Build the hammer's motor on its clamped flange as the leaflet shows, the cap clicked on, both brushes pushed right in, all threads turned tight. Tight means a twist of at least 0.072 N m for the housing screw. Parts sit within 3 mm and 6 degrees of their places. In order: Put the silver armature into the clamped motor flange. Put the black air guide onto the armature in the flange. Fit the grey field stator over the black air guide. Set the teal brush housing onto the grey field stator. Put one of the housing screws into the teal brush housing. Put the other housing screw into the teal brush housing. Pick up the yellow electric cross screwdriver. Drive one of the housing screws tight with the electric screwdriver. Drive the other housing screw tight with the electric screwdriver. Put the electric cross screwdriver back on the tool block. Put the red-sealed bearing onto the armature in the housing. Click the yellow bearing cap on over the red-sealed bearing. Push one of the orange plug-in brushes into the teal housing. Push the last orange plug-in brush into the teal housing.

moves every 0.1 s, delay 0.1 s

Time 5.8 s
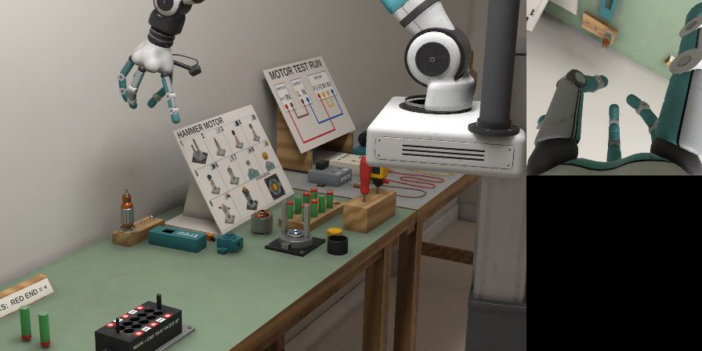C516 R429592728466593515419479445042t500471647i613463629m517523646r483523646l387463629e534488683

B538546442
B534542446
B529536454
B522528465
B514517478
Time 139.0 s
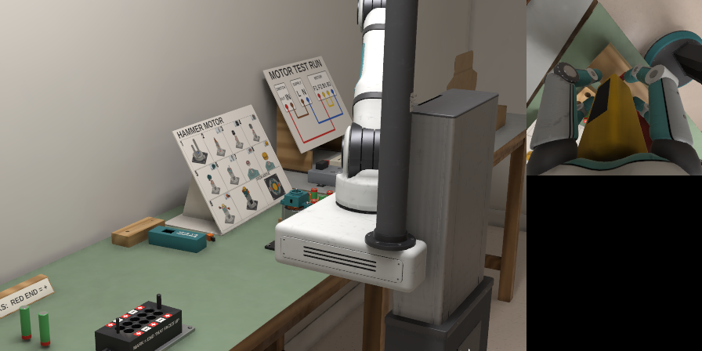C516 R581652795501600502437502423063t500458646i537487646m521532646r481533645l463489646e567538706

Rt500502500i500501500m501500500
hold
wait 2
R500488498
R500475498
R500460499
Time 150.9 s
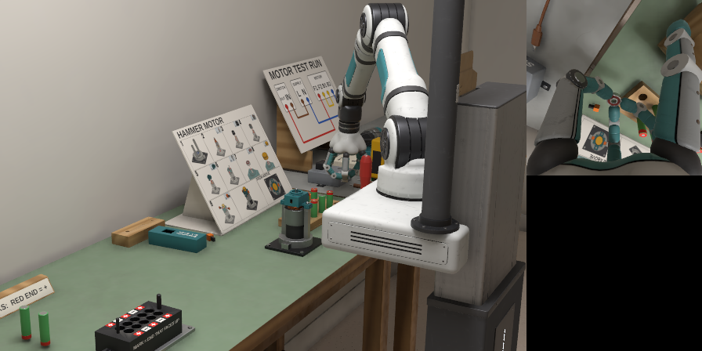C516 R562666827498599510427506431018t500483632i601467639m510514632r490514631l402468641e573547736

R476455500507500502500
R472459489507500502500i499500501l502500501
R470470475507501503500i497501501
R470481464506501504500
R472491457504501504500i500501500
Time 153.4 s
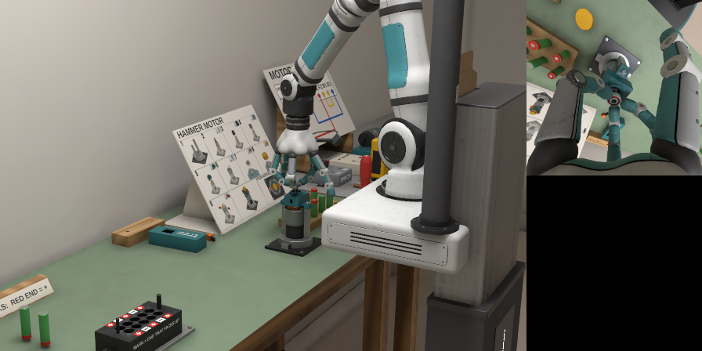C516 R523648740500600500422500438018t500483632i593470643m510514632r490514631l406469643e569515681

hold
hold
R501500501
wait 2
Rm498499500
hold
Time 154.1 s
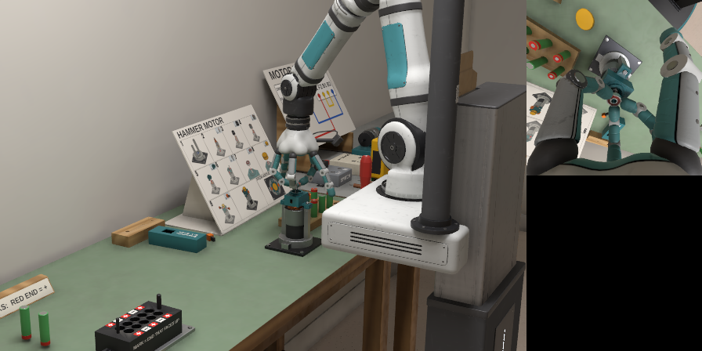C516 R523648740500600500422500438018t500483632i593470643m510514632r490514631l406469643e569515682

hold
R501500500
R500502499501500500500
R500503499
R501503499
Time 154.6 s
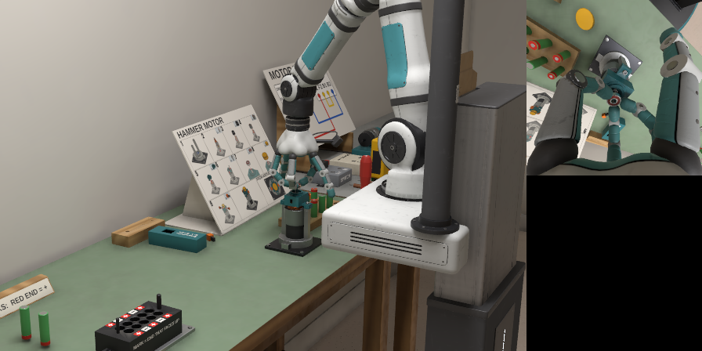C516 R523648740500600501422500438018t500483632i593470643m510514633r490514632l406469643e569515682

R501503500
R501503500
R501502500m499498498
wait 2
Rt500501500m499499500r501499500
Rt500500501m500500501r501500500
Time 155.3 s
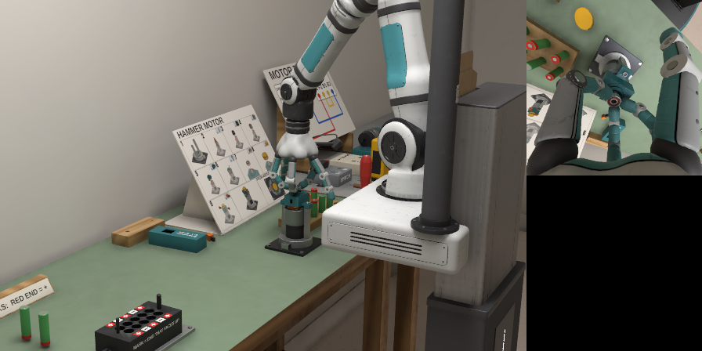C516 R523650740500600501422500438020t500482632i593470643m510515633r490515632l406469643e568516683

Rt500499500m500501500r500501500
Rm501501500r499501500
Rt500499500
Rt500498500m501501500r499501500
Rt500498500m501502500r499502500
Rr499501500
Rt500499500i507498496m501502500r499501500l493498496
Ri512496492m501501500l488496492
R501496500t500499501i514495490r499501501l488496492
R501491500i512496491l491497493
R501490500499500500500t500503501i510497492m498497500r502498501l491497492
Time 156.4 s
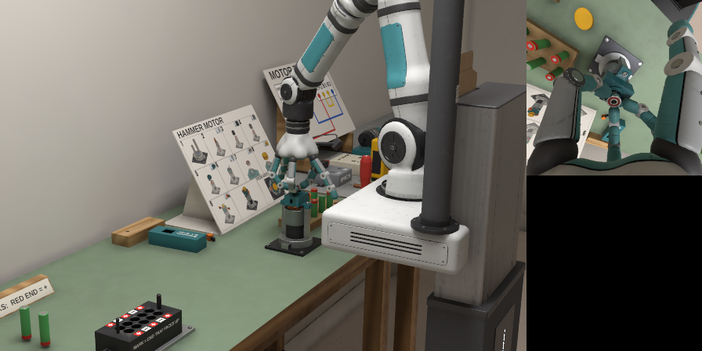C516 R523650740500600501422500438025t500479632i603467637m512517632r488517632l396466637e568515682

Rt500505500m497496500r503496500
Rt500505500
Rt500501499m500499499r501499499
Rt500506496i498500502m497495496r504495496l499500499
Rt500501500i500499500m499499500r501499500l498500498
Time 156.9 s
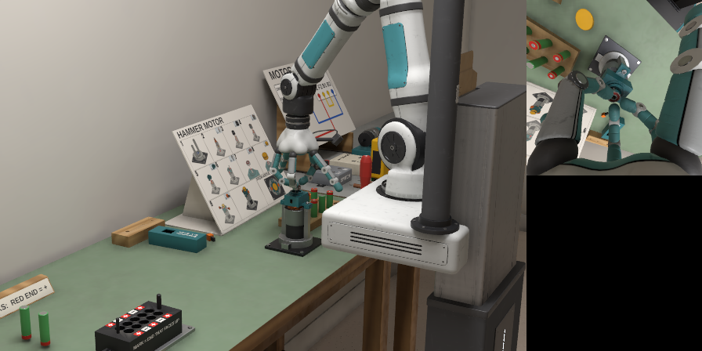C516 R523647740500600500422500438017t500484633i612464629m510514632r490514632l389464631e569515681

Rt500504498i499500501m498497498r502497498
Rt500508494i497501502m495493495r505493495l501500500
R501501500t500499501i501500499m500500501r500500501l497499497
R501504500t500501500i500500499m499499500r501499500l497499497
R501505500t500494505i503499498m501503504r498504504l496499497
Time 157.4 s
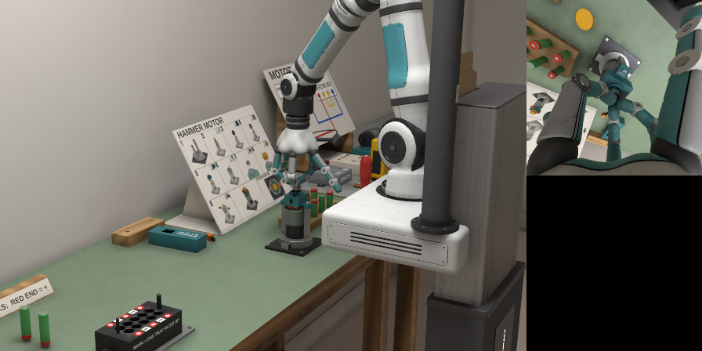C516 R523647740500600500422500438004t500491628i610464632m507508629r493508629l393465634e569515681

R501505500m501502502l496499496
R501506500r498503503
R501508500t500496503m502503502l497499497
R501508500t500496504m502503503r498504503
R501510499r498504504
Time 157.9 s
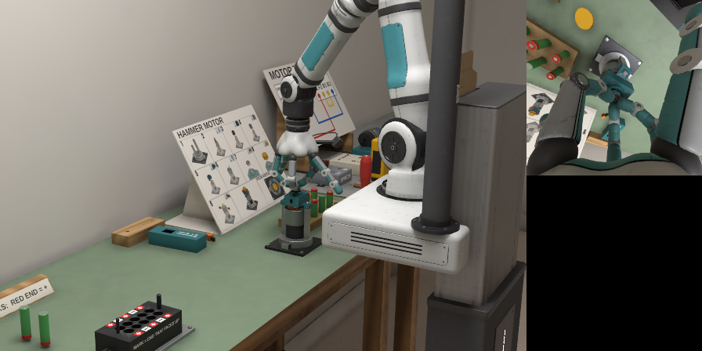C516 R523649740500600500422500438009t500488630i613463629m508510630r493510630l388464630e568515683

R501511499t500496504m502503503r498503503
R501512500t500500501i497501503m499500500r501499500l503501503
R501513500t500503498i494502505m497497498r503497498l506502505
R501514499t500507496i494502505m495494496r504494496
R501514499t500508496i494502505m494493496r505493496l506502505
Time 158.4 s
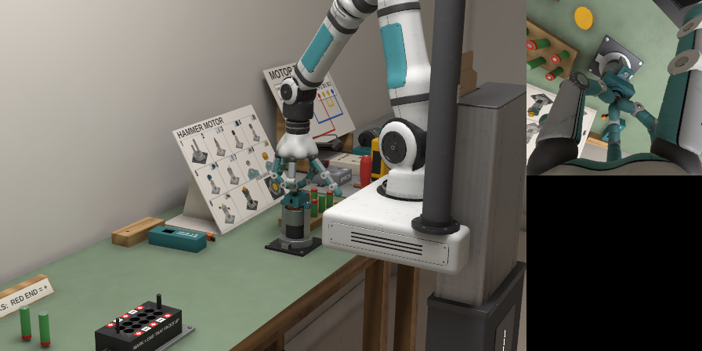C516 R523650740500600500422500438007t500488628i611464631m507510629r493509628l389464631e568516684

R501514499t500504499i494502505m495496498r504497498l506502505
R502514499t500500503i494502505m498500502r502500502l506502505
R502516499t500497505i494502504m499502504r501502504l506502504
R502517500t500495506m500504505r500504505l506502504
Rt500494507i499500500m501504506r499505506l502500501
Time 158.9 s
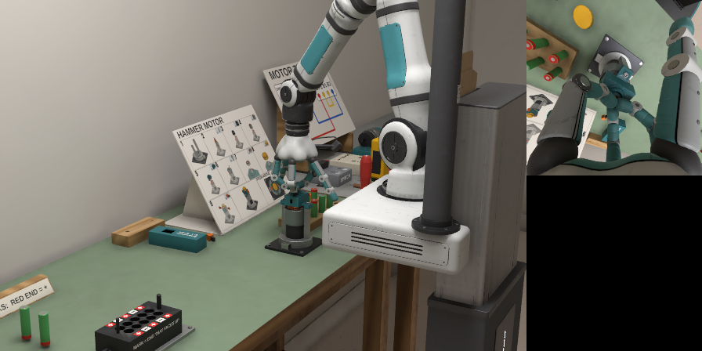C516 R523652740499600501422500438000t500493624i602467639m507506625r494505625l398467638e567516684

R502513500l499499499
R502506499i504499498l496499497
R502501500t500493508i504499497m501505506r498505507l495499497
R502499500t500490508i506498495m504508506r496508507l493498495
R502499500t500487507i505498496m506511505r493511506l491497493
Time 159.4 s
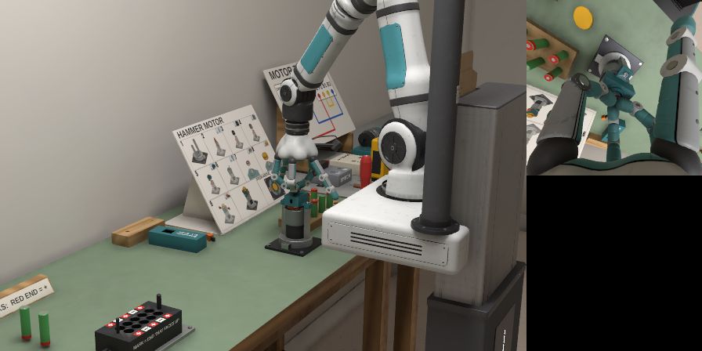C516 R523651740500600500422500438004t500490627i604466637m507508628r493507628l397467637e567516684

R502499499t500487505i507498494m507510504r493511504l492497493
R501497499t500488504m506509502r494510503
R501492500m503504501
R501490500t500498501r499502500
R501492500t500501500
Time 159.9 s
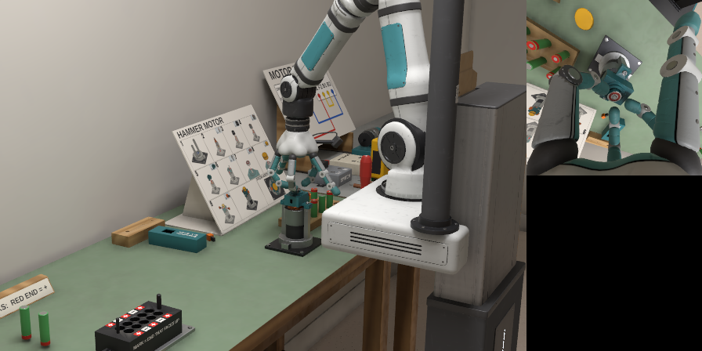C516 R523648740500600500422500438034t500474633i607465635m514520633r486520633l388464630e569515682

R501495500
hold
Ri503499498
R500499500i504499497
hold
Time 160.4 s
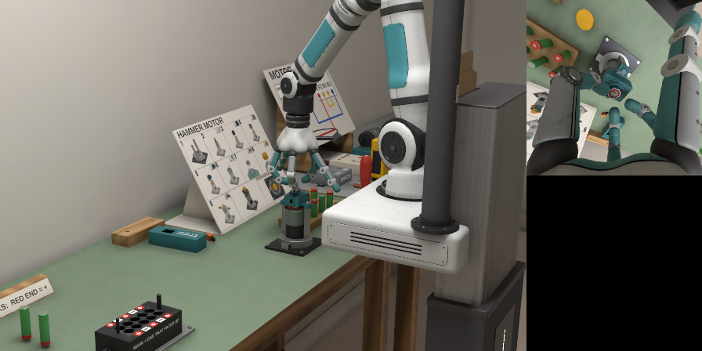C516 R523646740500600500422500438033t500476633i608465634m514520633r486520633l388463629e570515681

Ri504499496
R501500500
Ri504499496
Ri502499498
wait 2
Ri504499496
Rt500503500m498497500r502497500
Rt500505500m497496500r503496500
Rt500505500m497496500r503496500
Rt500505500m497496500r503496500
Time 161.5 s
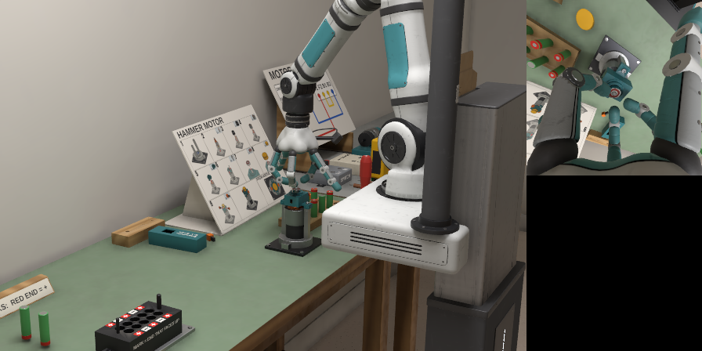C516 R523646740500600500422500438027t500479633i610465632m513517633r487518633l388463629e570515681

Rt500505500m497496500r503496500
Rt500502499i503499497m498498499r501498499
Rt500510492i501499499m494491493r506491493l503501503
Rt500502500i503499497m499498500r501498500l499500500
R501502500t500506496i502499498m496495496r504495496l502501502
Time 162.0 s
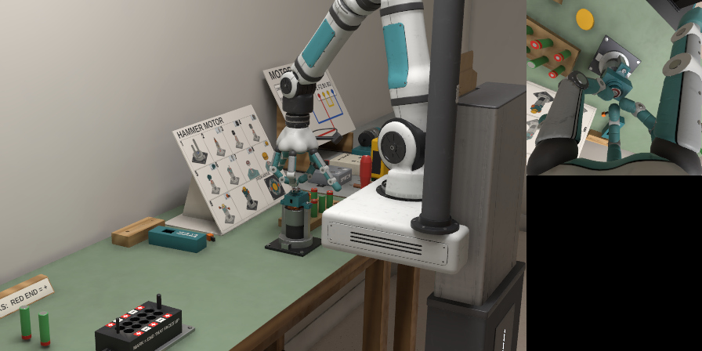C516 R523646740500600500422500438010t500488629i609465632m508511630r492511630l388464630e570515681

R501506500t500496504i503499497m501502503r498502503l499500499
R501508500i504499496m501502502r499502502
R501507500l497499497
R501505500t500499501
R501504500
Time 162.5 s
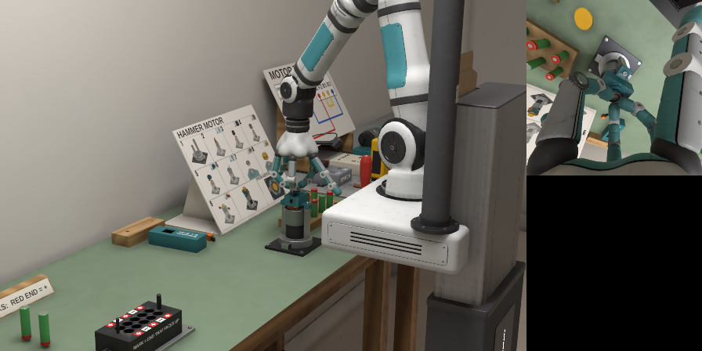C516 R523650740500600500422500438013t500486632i610464632m508511632r491512632l390464632e568516682

R501505500l497499497
R501507500t500499502
R501508499t500498503
R501510499t500497503i502499498l498499498
R501511499t500500501i501499499m499499500r501499500l500500499
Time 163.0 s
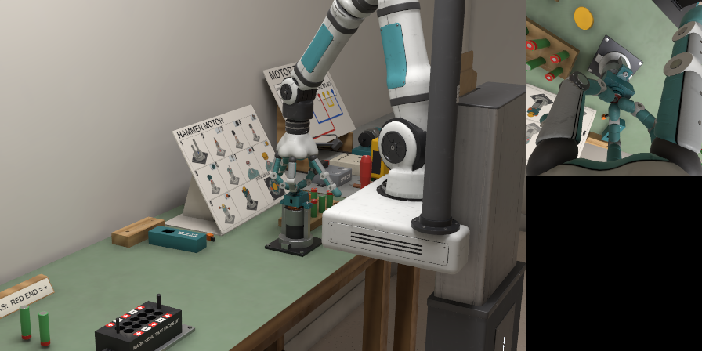C516 R523650740500600500422500438011t500487630i611464631m508511631r492511631l389464631e568516683

R501513500t500504498i498500502m497497498r503497498l503501502
R502514500t500507496i495501504m495494496r505494496l506502505
R502514499t500508495i493502506m494493495r505493495l506502505
R502514499t500505498i494502505m495495498r504495498l504501503
R502516499t500506498i494502505m495495498r504495498l502501502
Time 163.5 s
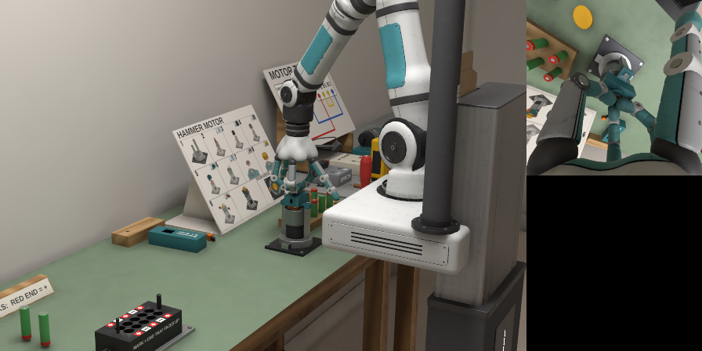C516 R523652740499600501422500438005t500490626i606465635m507508627r493508627l398467638e567516684

R502517499m494495498r505494498
R502519499t500507497r505494497
R502520499m494494497
R502520499t500508497
R502515499i501500500r505494498
R502506499t500509497m493493498r505494498l499499499
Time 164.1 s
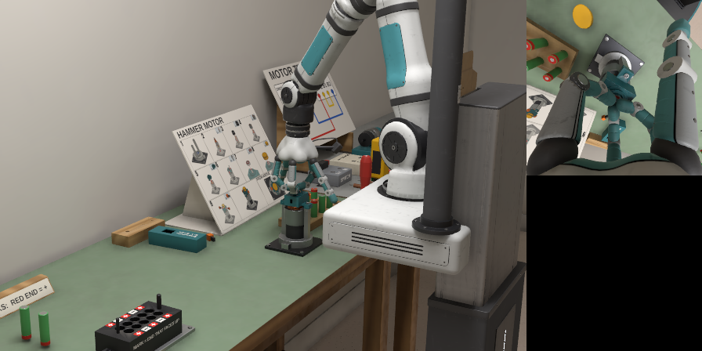C516 R523652740499600501422500438004t500490625i601467639m507508625r494507626l399468639e567516685

R502500499t500505498m496496498r503497498
R502498499t500500498m500499498r500500498l500500501
R501497499t500499498i500499500m501500498
R501495500t500498498m501501498r499501498
R501493500t500498499i501500500
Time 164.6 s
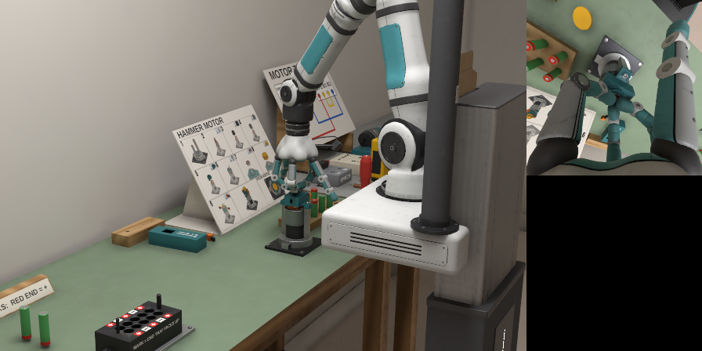C516 R523651740500600500422500438004t500490626i600467640m507507626r493507627l399467639e568516684

R501491500t500492503i506499495m504507503r495507503l495499497
R501490500t500490505i509498493m505509505r494509505l490497492
R501492500t500491506i507498494m505509506r494509506
R501495500t500494504i506498495m504507504r496507504
Ri505498496l494498494
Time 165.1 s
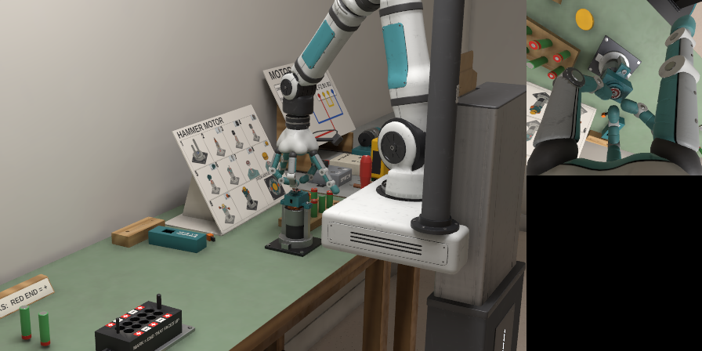C516 R523647739500600500422500438023t500480630i606466636m512515630r488515630l394466635e570515681

Rt500498501i506498495m501502501
hold
Rm500501501l498499498
hold
Ri501500499
R501494500
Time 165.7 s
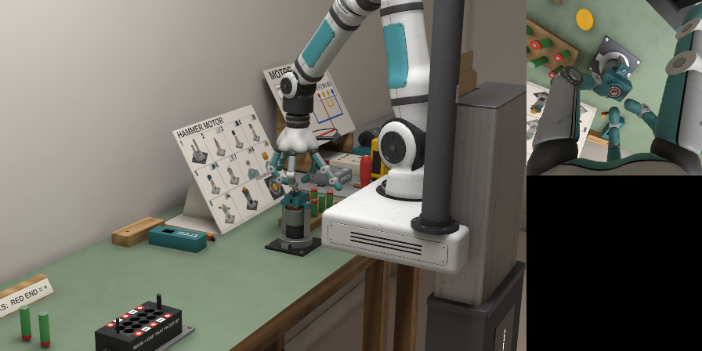C516 R523647740500600500422500438031t500476632i612463630m514519632r486519632l388464629e570515681

R501483500500501500500
R504478501502506502500i502499498
R509481504505516504500
R513486506507524506500i502499498
R513490507508527508500
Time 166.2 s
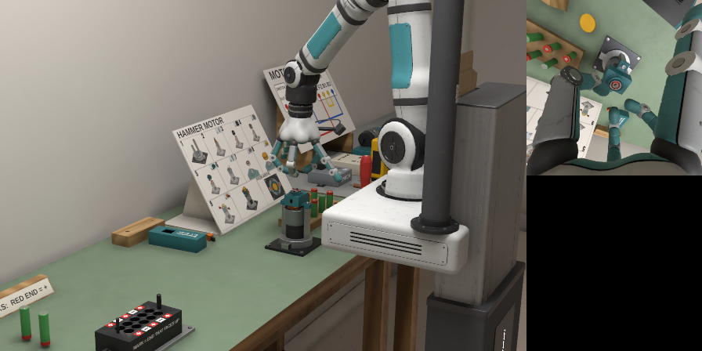C516 R525639741497600503415500447031t500476632i612463630m514519632r486519632l387464629e575514674

R512493506507525508500
R510495505505519507500
R506497504503512504500
R503499502501505502500
hold
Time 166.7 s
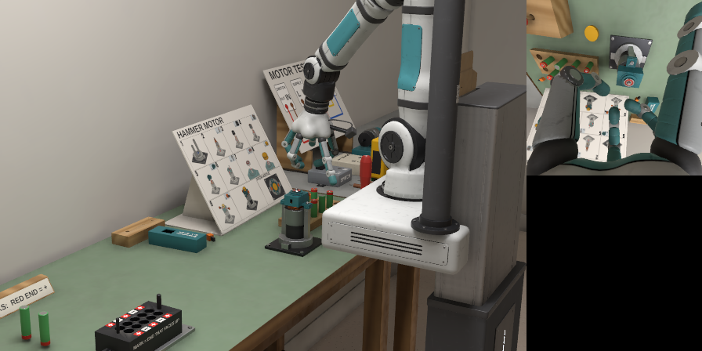C516 R530635744489598517402492483031t500476632i613463629m514519632r486519632l387464629e582513665

hold
hold
Rt500493506m504505506r496506506
Rt500475515m515521515r485521515
Rt500453516m527537516r473537516
Rt500444509m533546509r467546509
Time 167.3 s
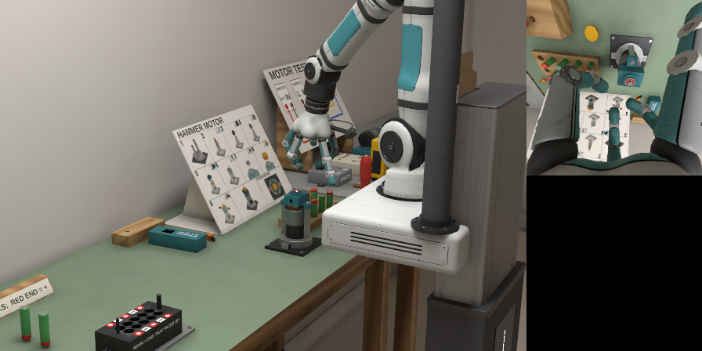C516 R530635744488598517402491484046t500469639i613463629m518525639r482525639l387464629e582513665

Rt500457500m524533501r476533501
Rm515521497r485521497
Rm507509497
hold
Rt500499500m501501499
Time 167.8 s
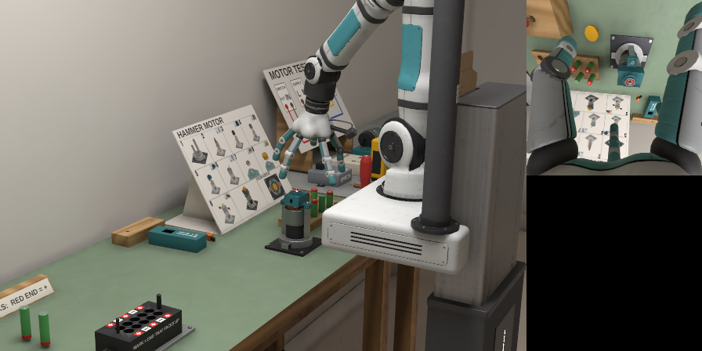C516 R530635744488598517402491484158t500411647i613463629m552572648r448571647l387464629e582513665

R502499501t500509500m499498500r501498500
R507496504500500499500t500513500m496495500r504495500
R512494508m495493500r505493500
R517494511500501499500t500508499m494492499r506492499
R521495513500501498500t500506499m494492499r506492499
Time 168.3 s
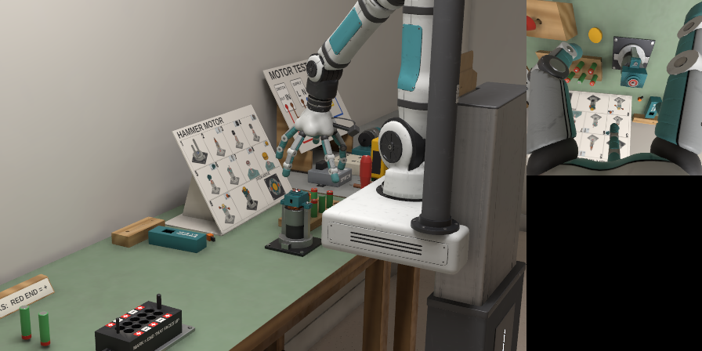C516 R532634746489598517402492484148t500422647i613463629m549568647r451568647l387464629e582513664

R524495515t500505500m494491500r506492500
R524500516500500498500t500504500m494491500r506491500
R523508515501501498500t500504500m493491500r507491500
R521516513501501498500t500506500m493491500r507491500
R516523510500500498500t500507500m493491500r507491500
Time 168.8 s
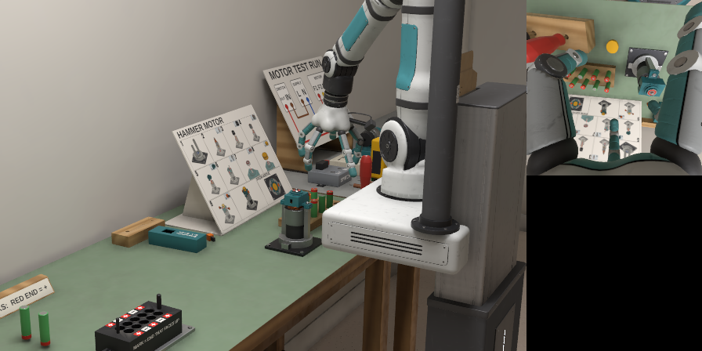C516 R544634753492598517401495485121t500430646i613463629m540555647r460555647l387464629e581513666

R510528507t500507500m493490500r507491500
R506532504t500507500m493490500r507490500
R504533502t500508500m493490500r507490500
R502534501t500508500m493490500r507490500
R501533500t500508500m493490500r507490500
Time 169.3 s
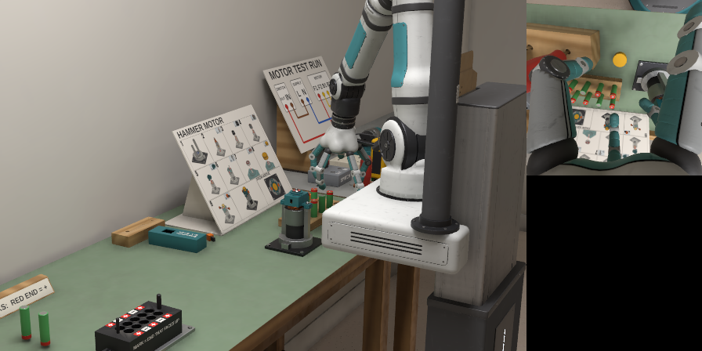C516 R550649757494598517401496485092t500440646i613463629m530541647r470541647l387464629e576514680

R501532500t500509500m493490500r507490500
R501529499t500510500m496495500r504494500
R500526499t500511500m497496500r503496500
R500522500501500500500t500512500m498497500r502497500
R500518500t500511500
